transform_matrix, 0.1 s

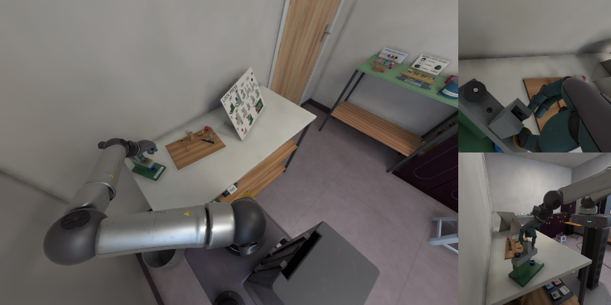R 634 103 124, 1 1 -100, 64 -77 0, 28, tips 19 27 124, 24 70 125, 6 69 125, -10 40 66, -21 39 59. Base. Camera 0 109 805, 46 -39 -80, -65 -76 0
matrix: 0.768 0.640 0.011 0.634 0.640 -0.768 0.010 0.103 0.015 0.000 -1.000 0.124; gripper: 0.028; thumb: 0.019 0.027 0.124; index: 0.024 0.070 0.125; middle: 0.006 0.069 0.125; ring: -0.010 0.040 0.066; little: -0.021 0.039 0.059
base: 0.000 0.000 0.000

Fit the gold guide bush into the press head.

matrix: 0.766 0.643 -0.001 0.630 0.643 -0.766 -0.001 0.100 -0.001 0.000 -1.000 0.119; gripper: 0.037; thumb: 0.004 0.017 0.124
